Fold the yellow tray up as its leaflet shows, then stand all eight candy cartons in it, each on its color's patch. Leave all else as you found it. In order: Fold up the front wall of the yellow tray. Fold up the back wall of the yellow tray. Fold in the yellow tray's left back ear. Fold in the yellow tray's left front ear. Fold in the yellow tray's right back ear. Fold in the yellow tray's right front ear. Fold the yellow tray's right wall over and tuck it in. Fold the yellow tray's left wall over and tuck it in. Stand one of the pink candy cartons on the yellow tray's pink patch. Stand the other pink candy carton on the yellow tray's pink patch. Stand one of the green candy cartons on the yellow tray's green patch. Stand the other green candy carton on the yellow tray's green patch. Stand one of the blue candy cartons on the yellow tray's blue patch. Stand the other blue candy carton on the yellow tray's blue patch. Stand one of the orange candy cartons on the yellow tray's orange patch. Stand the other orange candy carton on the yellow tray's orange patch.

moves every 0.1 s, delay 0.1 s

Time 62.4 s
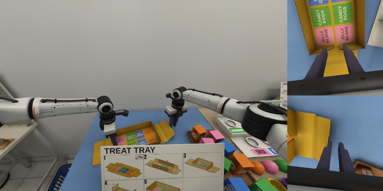C532 R548632361501600501595499531029e583551295 L457630332501600501532501405044e398540291

R485483497496500511521
R483489496495500515500
R479494495494500517500
R473500492494500518500
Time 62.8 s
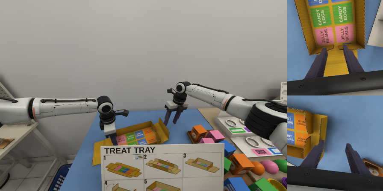C532 R541625358483598495593518531060e584549295 L457630332501600501532501405044e398540291

R468505491494500518494
R466509490494500516500e496513499
R466512490495500513490
R469513491497500509500
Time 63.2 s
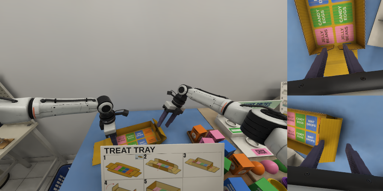C532 R527627354459590487585543529060e584554295 L457630332501600501532501405044e398539291

R473513492498500504491
R477511493501500497500
R477513493503500490495
R481520494504500486500 L497514497
